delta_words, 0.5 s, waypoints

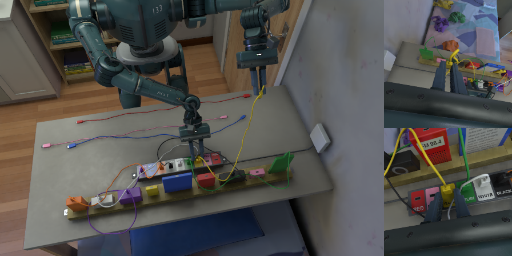R 22 1001 503, 13 73 -67, -98 0 -19, 23. L 203 686 564, 13 70 -70, -98 1 -18, 10. Base. Camera 1052, 0 85 53, 100 0 0

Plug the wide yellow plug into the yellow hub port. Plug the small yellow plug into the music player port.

R left 30 up 92 away 57 tipaway 1 L left 70 down 5 near 14 close 10 B500500500
